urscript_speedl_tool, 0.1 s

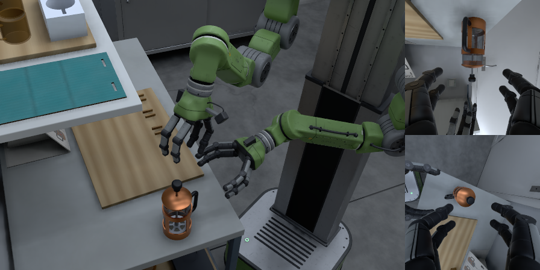R -10 769 747, -19 93 -30, -64 -35 -68, 70, tips 18 -43 147, 18 43 147, -18 43 147, -18 -43 147. L 71 895 783, -82 22 -53, 55 0 -84, 110, tips 19 63 146, 18 -63 147, -18 -63 147, -18 63 147. Base. Camera 1901, 3 69 72, 100 -4 0

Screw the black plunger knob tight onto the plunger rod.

speedl(in_tool([0.003, 0.002, -0.005, 0.00, 0.00, 0.00]), a=5) # right
rq_move(114) # right
set_thumb([0.000, 0.000, 0.000]) # right
set_index([0.000, 0.000, 0.000]) # right
set_middle([0.000, 0.000, 0.000]) # right
set_ring([0.000, 0.000, 0.000]) # right
speedl(in_tool([0.000, 0.000, 0.000, 0.00, 0.00, 0.00]), a=5) # left
rq_move(32) # left
set_thumb([0.000, 0.000, 0.000]) # left
set_index([0.000, 0.000, 0.000]) # left
set_middle([0.000, 0.000, 0.000]) # left
set_ring([0.000, 0.000, 0.000]) # left
set_base([0.000, 0.000, 0.00])
